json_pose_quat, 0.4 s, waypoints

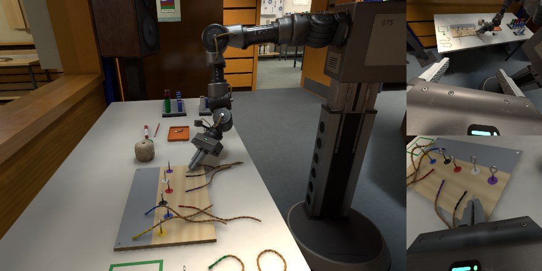R 319 -717 15, 58 -52 -63, -67 -74 0, 3. L 539 60 457, -21 -82 -53, -96 28 -7, 110. Camera 1093 -618 492, -91 -7 -42, -6 100 -2
{"right": {"position": [0.319, -0.717, 0.015], "rotation": [0.155, 0.842, -0.324, 0.403], "gripper": 0.003}, "left": {"position": [0.539, 0.060, 0.457], "rotation": [0.368, 0.510, -0.712, 0.312], "gripper": 0.110}}

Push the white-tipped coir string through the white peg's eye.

{"right": {"position": [0.321, -0.716, 0.018], "rotation": [0.157, 0.840, -0.330, 0.402], "gripper": 0.000}, "left": {"position": [0.540, 0.060, 0.457]}}
